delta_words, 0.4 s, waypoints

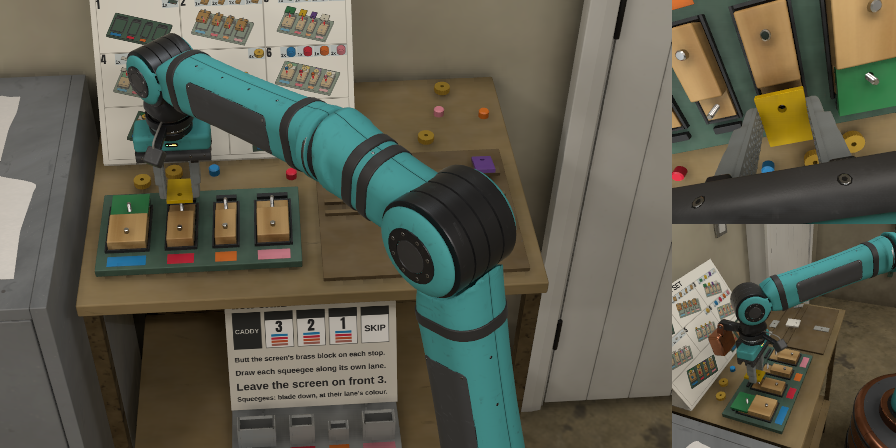R -248 1147 1290, 0 100 0, -100 0 -7, 39. Camera 1211, 0 69 73, 100 1 0

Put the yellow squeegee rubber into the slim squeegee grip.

R right 2 down 4 away 2 tipaway 0 close 10
